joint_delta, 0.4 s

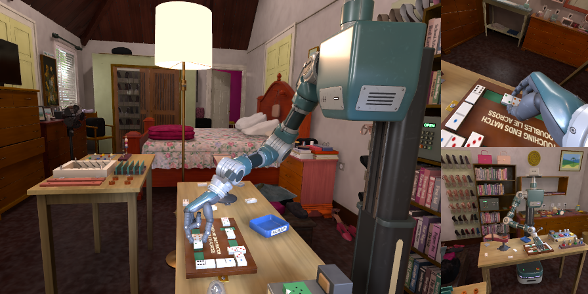R joints 15 30 -54 101 14 -46 59, 452 26 838, -4 40 -92, 99 13 1, 10, tips 15 29 124, 15 64 125, 7 45 64, -10 43 57, -22 42 52. Torso joints 836. Base. Camera 411 699 1217, -2 -99 -17, -100 2 3

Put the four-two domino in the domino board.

R497497499490496509499490t500508498i501492498m500500500r500500500l500500500
